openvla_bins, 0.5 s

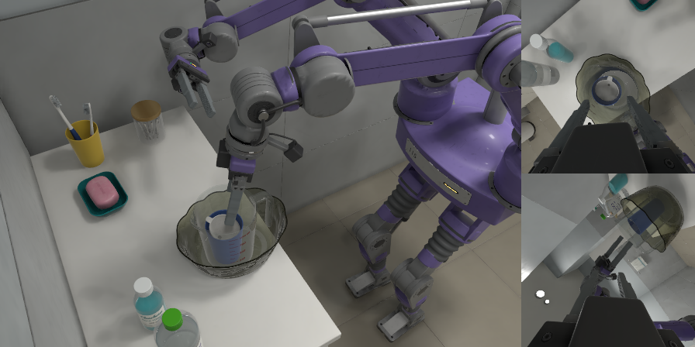R -118 -134 912, 32 69 -65, 69 30 66, 36. L -54 53 843, -20 70 69, 1 -70 71, 70. Camera 827, 0 -67 -74

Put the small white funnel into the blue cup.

128 128 128 128 128 128 114 194 91 94 128 128 128 255
